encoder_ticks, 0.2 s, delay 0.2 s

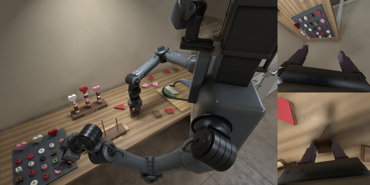R joints 82 42 -104 102 -72 -10 21, 448 -218 26, 0 0 -100, -78 -62 0, 50. L joints 28 -5 18 121 -24 -103 21, 578 332 298, 70 11 -71, -27 95 -12, 94. Torso joints 548. Base. Camera 178 566 903, 22 -74 -64, -96 -28 -1
2979,2522,861,3209,1230,1933,2289,50,2370,1996,2252,3421,1777,875,2285,94,548,0,0,2048

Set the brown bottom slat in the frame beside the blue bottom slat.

2988,2526,867,3218,1220,1939,2294,36,2370,1996,2252,3421,1777,875,2286,94,548,0,0,2048
